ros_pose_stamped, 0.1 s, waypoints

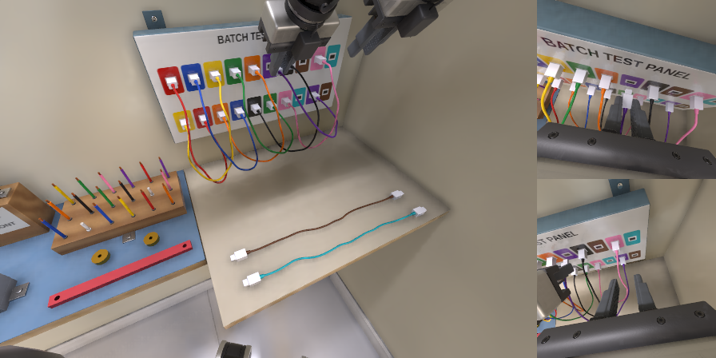R 588 -92 291, 54 36 -77, 55 -84 0, 26. L 569 60 256, 51 34 -79, 55 -83 0, 15. Base. Head 9 46. Camera 120 12 396, 69 11 -71, 15 -99 0
right_pose: {position: {x: 0.5884, y: -0.0921, z: 0.2909}, orientation: {x: -0.900, y: -0.269, z: -0.328, w: 0.100}}
right_gripper: {position: 0.0257}
left_pose: {position: {x: 0.5685, y: 0.0597, z: 0.2555}, orientation: {x: -0.906, y: -0.273, z: -0.309, w: 0.095}}
left_gripper: {position: 0.0147}
base: {forward: 0.0000, left: 0.0000, turn_left: 0.000}
head: {pan: 0.153, tilt: 0.796}

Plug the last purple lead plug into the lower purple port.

right_pose: {position: {x: 0.5884, y: -0.0918, z: 0.2907}, orientation: {x: -0.899, y: -0.269, z: -0.332, w: 0.099}}
left_pose: {position: {x: 0.5796, y: 0.0664, z: 0.2548}, orientation: {x: -0.906, y: -0.273, z: -0.309, w: 0.095}}
left_gripper: {position: 0.0000}
base: {forward: 0.0005, left: 0.0002, turn_left: 0.001}
head: {pan: 0.151, tilt: 0.793}
